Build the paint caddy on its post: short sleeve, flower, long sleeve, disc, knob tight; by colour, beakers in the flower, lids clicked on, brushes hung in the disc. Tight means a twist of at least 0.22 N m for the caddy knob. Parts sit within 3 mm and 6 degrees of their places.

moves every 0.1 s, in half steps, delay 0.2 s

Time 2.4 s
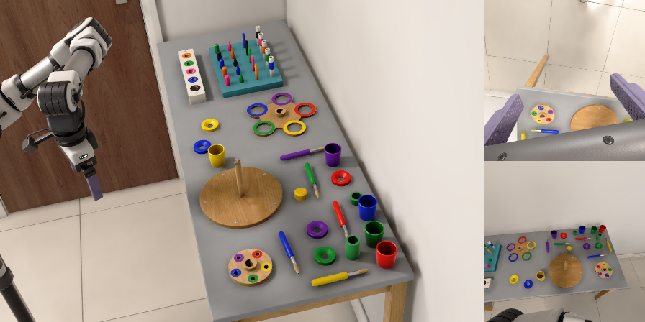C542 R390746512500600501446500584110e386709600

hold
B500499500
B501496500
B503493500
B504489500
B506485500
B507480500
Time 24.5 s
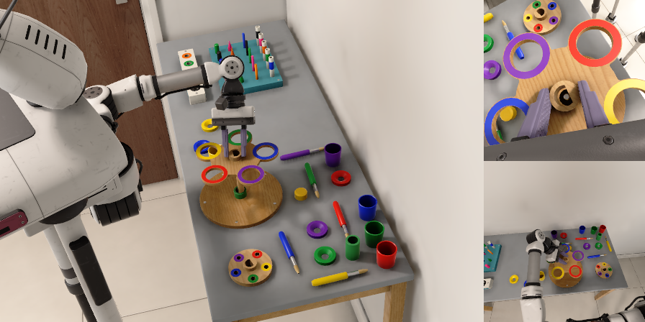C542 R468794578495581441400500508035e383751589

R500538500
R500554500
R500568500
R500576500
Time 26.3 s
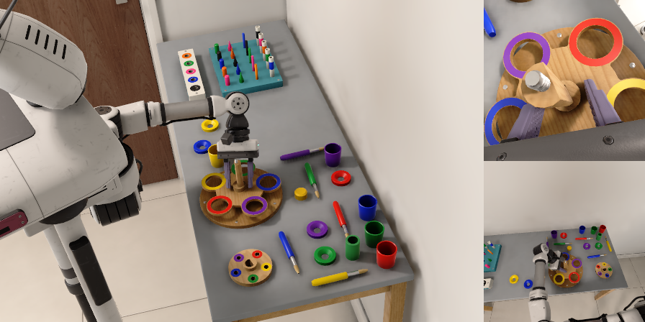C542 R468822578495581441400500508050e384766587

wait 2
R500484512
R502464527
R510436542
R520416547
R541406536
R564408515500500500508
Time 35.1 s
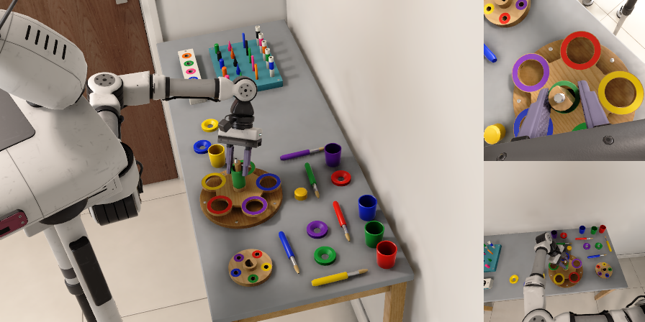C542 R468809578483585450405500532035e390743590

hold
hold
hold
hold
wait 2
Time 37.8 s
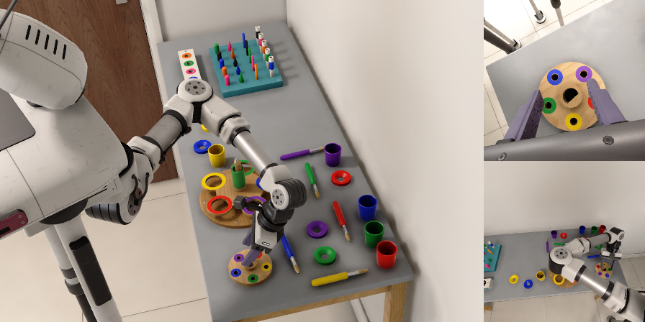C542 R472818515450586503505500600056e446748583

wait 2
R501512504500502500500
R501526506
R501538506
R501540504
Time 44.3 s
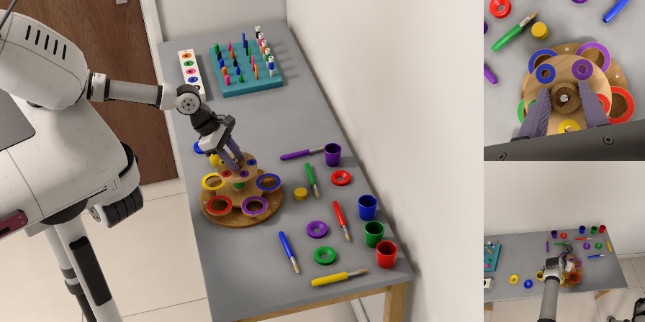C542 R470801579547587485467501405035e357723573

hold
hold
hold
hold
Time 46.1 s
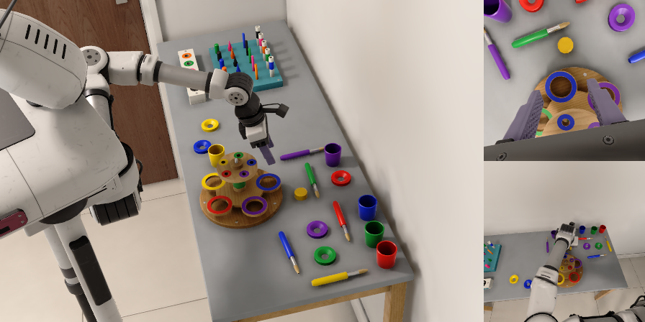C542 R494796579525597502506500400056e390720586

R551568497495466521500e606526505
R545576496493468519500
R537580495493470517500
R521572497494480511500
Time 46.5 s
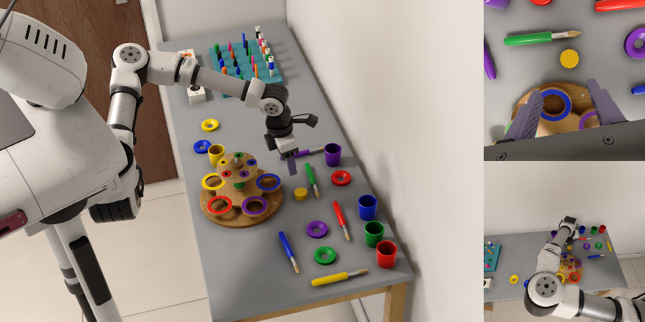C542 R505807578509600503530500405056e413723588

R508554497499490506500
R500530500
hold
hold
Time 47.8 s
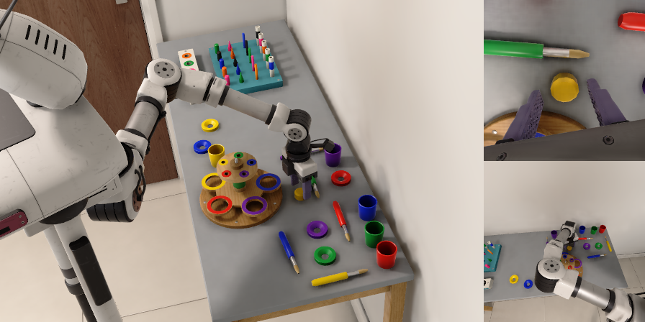C542 R511829577500600500544500410056e427736589

hold
hold
R500500500500500500472
hold
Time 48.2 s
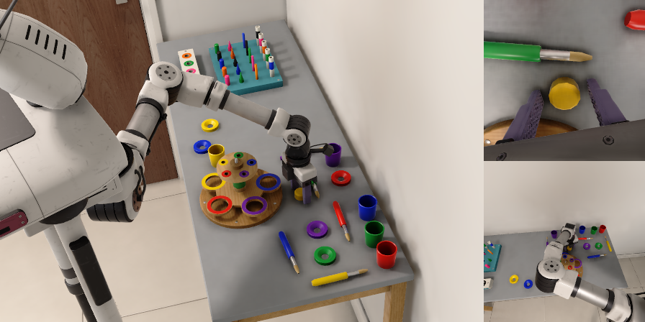C542 R511832577501600500544499410056e428737589

hold
hold
hold
hold
hold
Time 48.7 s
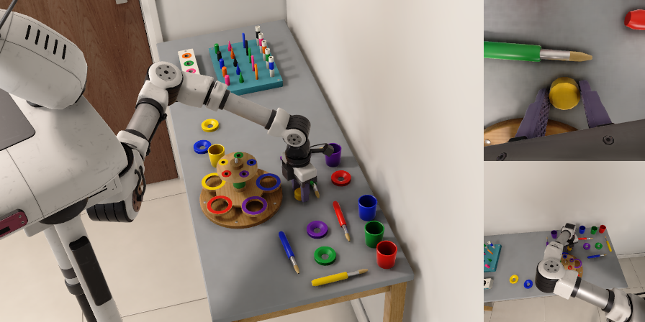C542 R510832577501600500544499410038e428737589

R500500500500500500492
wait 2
R500480500500498500500
R498456502500492500500
R489426505500476500500
R479406509500458500500
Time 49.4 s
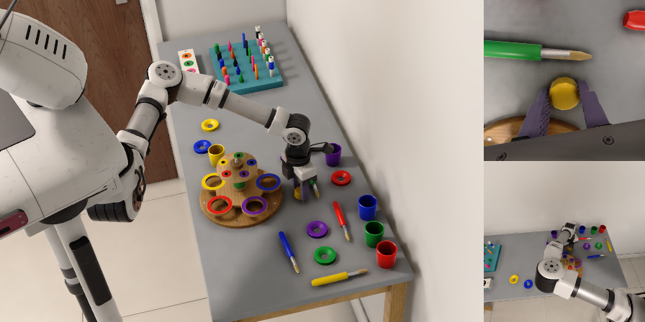C542 R510831577501600500545499411035e427737589

R466394513500444502500
R455394516500436502500
R448400513498432502500e430460496
R442408508498432500500e419492503
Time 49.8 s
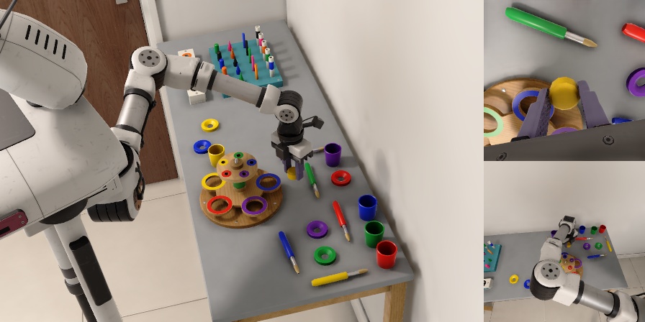C542 R505811579501600500571500429035e421725588

R435418505500432500500e415506504
R425424503500432502500e414494496
R409442499500432502500e404496490
R395464497500436500500e391504484
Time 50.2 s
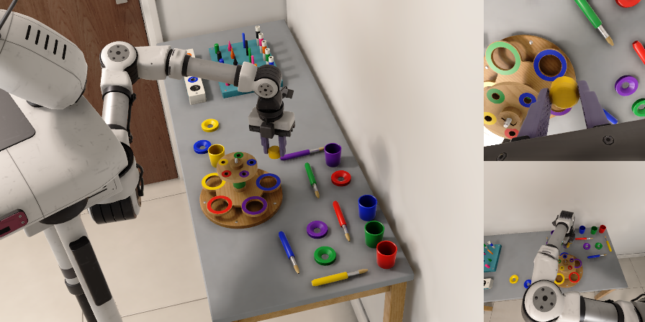C542 R493792580501600500596499471034e405720587

R398486495498446500500e396504479
R416502496498458502500e419496476
R448522497500476502500e456502486
R478534499500490502500
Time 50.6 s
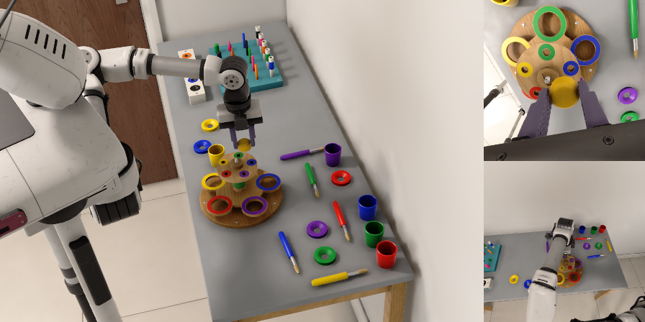C542 R473786580501600500599499512034e384719584

R496526499
hold
hold
hold
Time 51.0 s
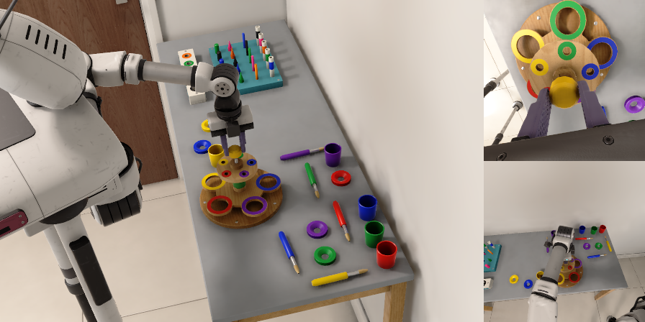C542 R468791580500600500598500520034e378720583

R502510500
R502518500502500500500
R500522500
R500518500
R500518500
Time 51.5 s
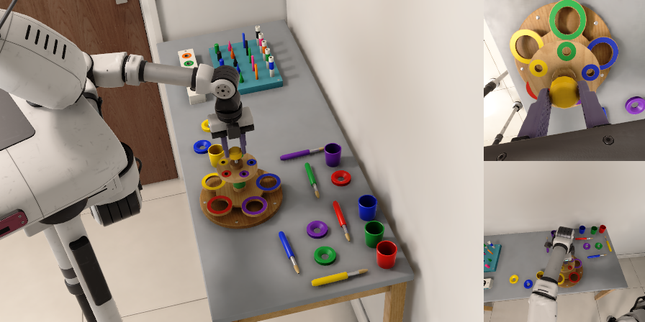C542 R468792580500600501598500520034e378721583

R500514500
R500510500
hold
R500502500500500498500
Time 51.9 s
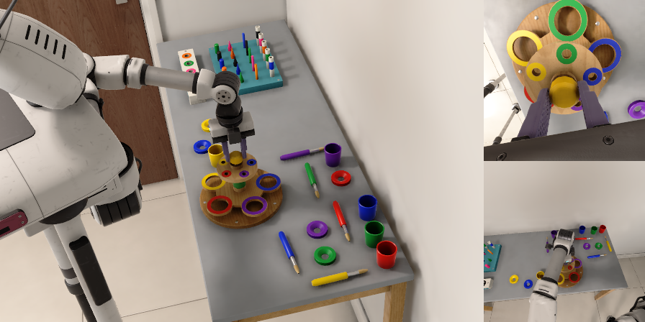C542 R468796580500600501598500520034e379722584

hold
hold
R500502500500550500500
R502502500500598500500
R502502500500622498500
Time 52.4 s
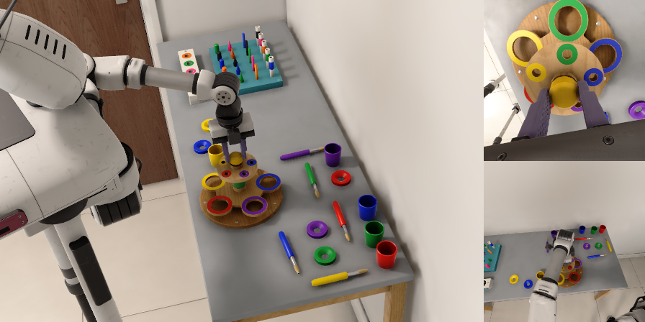C542 R468796580500600501598500520034e379723584

R502502498500624498500
R502502498500626500500
R502502498500628500500e497536508
R502502498500628500500
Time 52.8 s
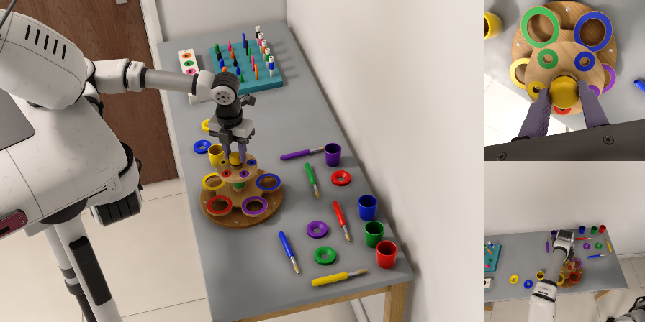C542 R468796580500600501585500447034e378727585

R502502498500626500500
R502502498500626500500
R503502496500626500500
R503502496500626500500
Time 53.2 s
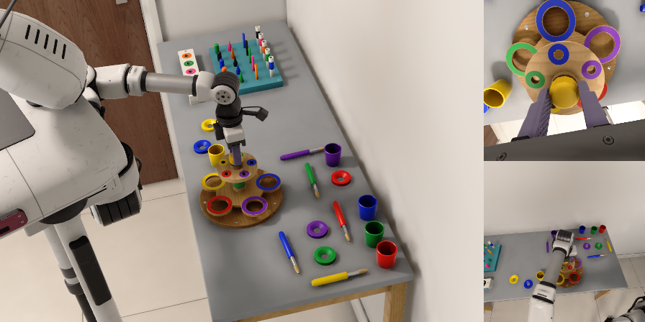C542 R468796580500600500513500401034e377733586

R501502496500626500500
R501502496500626500500
R501502496500626500500
R501502496500626500500
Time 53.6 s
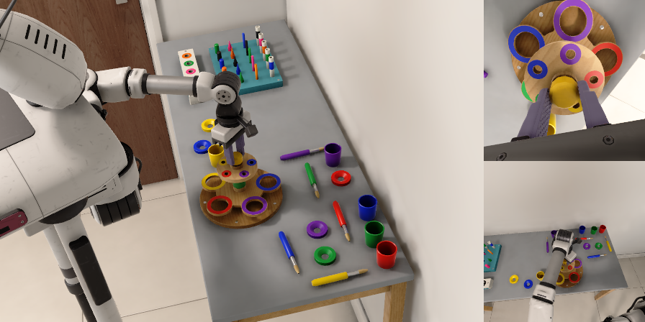C542 R468796580499600500432499427034e378736586

R501502496500628500500e504520503
R501502496500628500500
R499502496500626500500
R498502498500626500500
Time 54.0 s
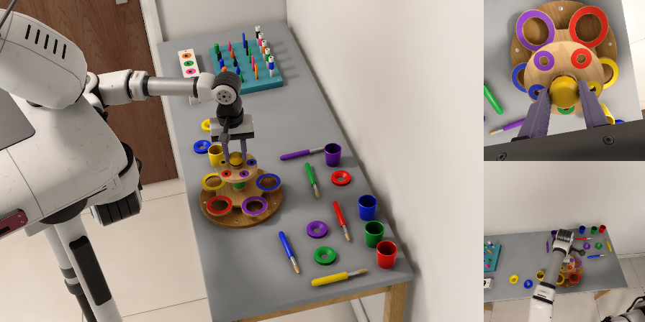C542 R468796580499600500400499506034e378739587

R498502498502626500500
R498502498502626500500
R498502498500618500500
R498502498500578502500
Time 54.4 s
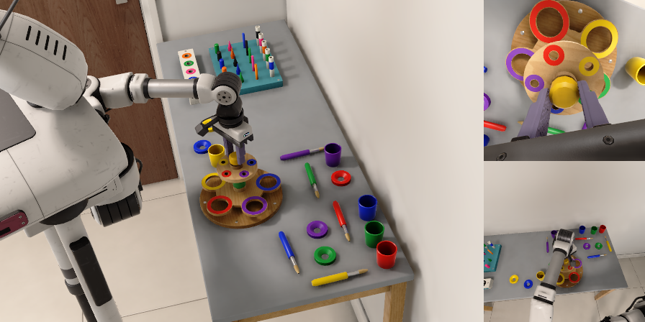C542 R468797580499600501442498581034e378742587

hold
R498500498500508500500
hold
hold
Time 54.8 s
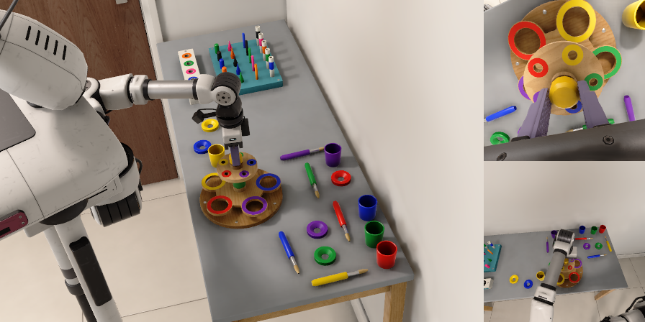C542 R468797580499600501493499600034e378744587

R498500498500500500511
hold
hold
hold
hold
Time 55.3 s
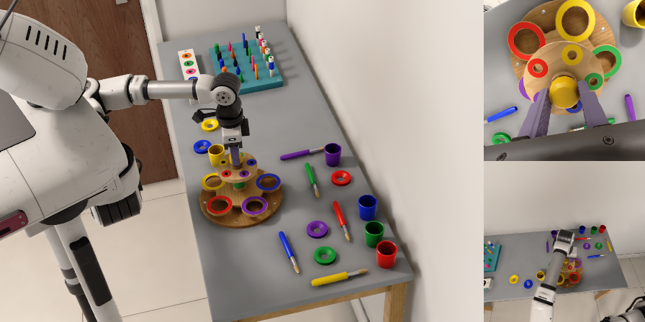C542 R468797580499600501495499600034e378744587

hold
R500500500500492500500
R500500500500450500500e504500501
R500500500500406500500
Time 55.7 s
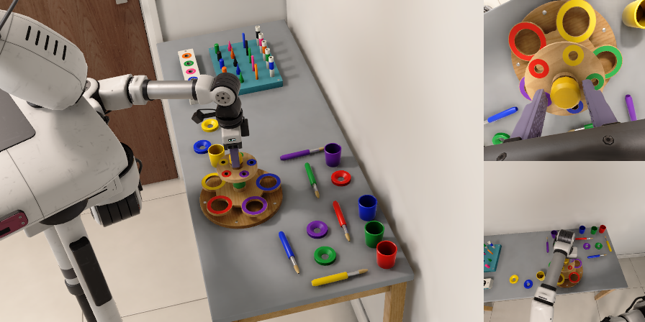C542 R468797579499600501494499600045e378744587

R500502500500380500500
R500502500500376500500
R500500500500376500500
R500498500500376500500
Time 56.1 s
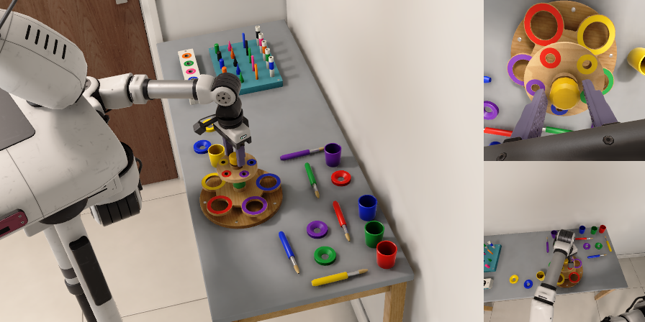C542 R468797579499600501435498576045e378743587

R500500500500374500500
R500500498500374498500e500492498
R500500498500374498500
R500500498498376498500
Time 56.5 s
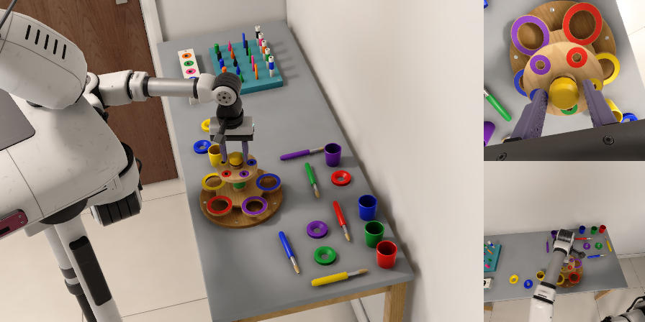C542 R468797579498600501400498498045e378739587

R500500500498376500500
R500500500500374500500
R500500500500374500500
R500500500500376500500
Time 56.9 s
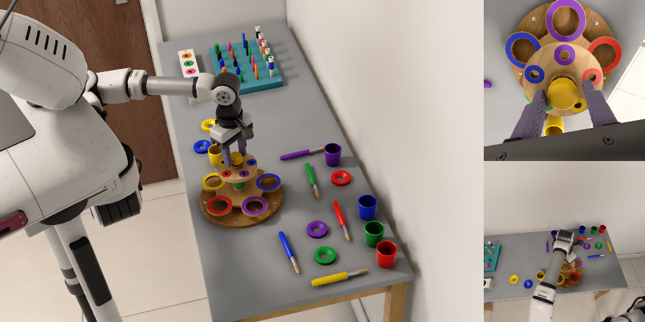C542 R468797579499600500438499421045e378737586

R502500500500376500500e500484498
R502500500500374500500
R500500500500374498500
R500500502500376498500
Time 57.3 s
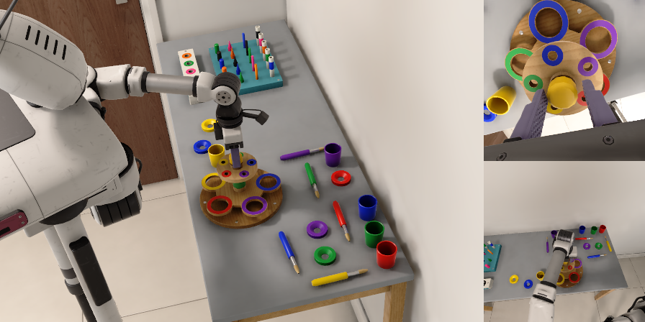C542 R468797579499600500522500402045e378733586

R500500500500376500500
R500500500500376500500
R500500500500374500500e503478496
R500500502500374500500
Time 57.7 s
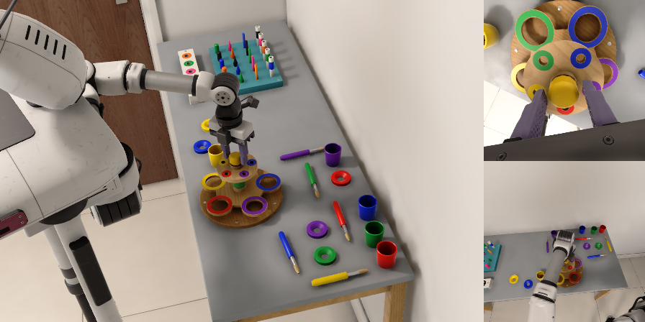C542 R468797579500600500589500455045e378728585

R500500502500376500500
R500500502500376500500
R498500500500374500500
R500500500500382500483
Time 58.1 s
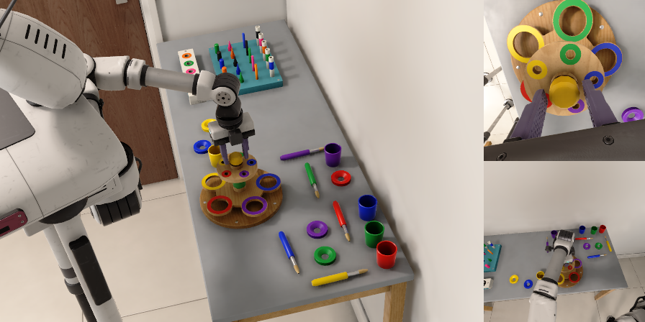C542 R468797579500600501595500530045e379723584

R500500500500424500500
R500500500500470500500
hold
hold
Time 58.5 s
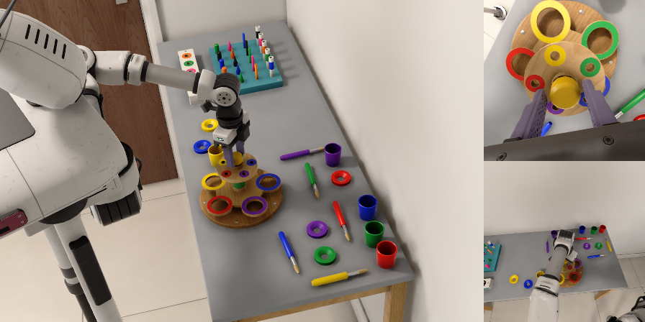C542 R468797579499600501547499588045e380717582

hold
R498500498500508500500
R500500498500550500492
R500500498500596500500e491530507
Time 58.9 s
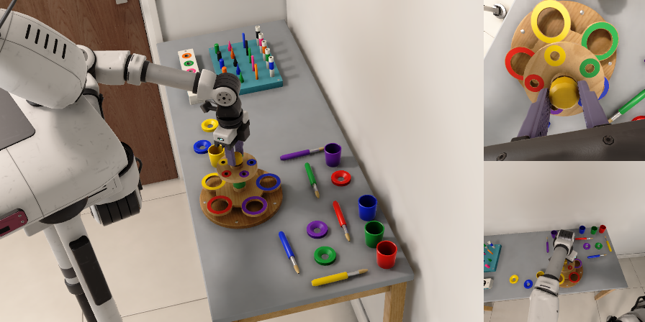C542 R468797580499600502547499588034e380717582

R500500498500622500500
R500500498500626500500
R500500498500628500500
R501500496500628500500
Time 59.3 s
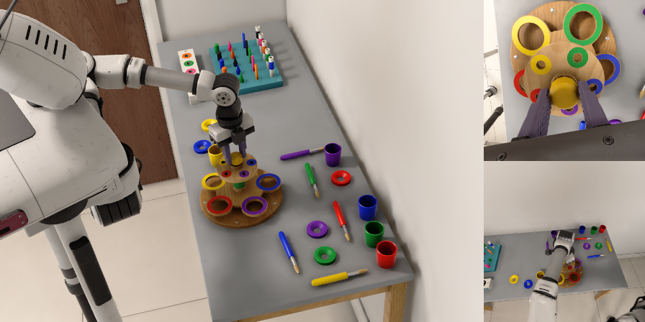C542 R468797580500600501591499542034e379721583

R501500496500628502500e497536510
R501500496500628502500
R499500496500628500500
R499500496500628500500
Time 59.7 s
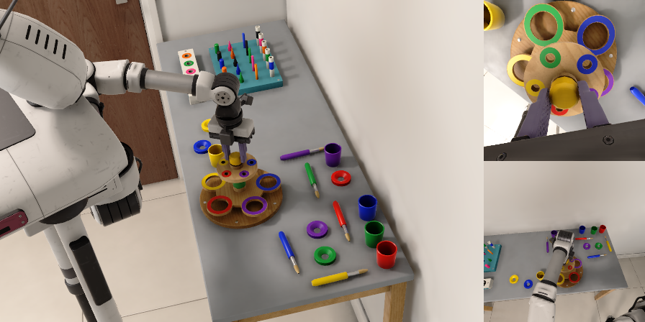C542 R468797580500600501590500456034e378727585

R499500496500628502500
R499500496500628502500
R499500496502628500500
R499500496502628500500
